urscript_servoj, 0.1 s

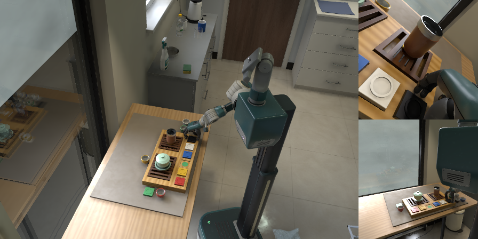R joints -60 33 19 123 4 -37 50, 212 -382 62, 0 -1 -100, 90 -43 1, 57, tips 16 11 125, 24 82 126, 7 83 126, -10 41 63, -22 40 57. Torso joints 814. Base. Camera 703 1066 1538, -20 -73 -66, -97 23 4
servoj([-1.0543, 0.5747, 0.3235, 2.1438, 0.0731, -0.6544, 0.8726])
rq_move(104)
set_thumb([0.016, 0.011, 0.125])
set_index([0.024, 0.082, 0.126])
set_middle([0.007, 0.083, 0.126])
set_ring([-0.010, 0.041, 0.063])
set_little([-0.022, 0.040, 0.057])
set_torso([0.814])
set_base([0.000, 0.000, 0.0000])

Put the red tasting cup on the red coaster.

servoj([-1.0822, 0.5886, 0.3536, 2.1881, 0.0963, -0.6814, 0.8753])
rq_move(103)
set_index([0.024, 0.083, 0.126])
set_ring([-0.010, 0.041, 0.064])
set_little([-0.022, 0.040, 0.058])
set_base([0.000, 0.000, 0.0001])
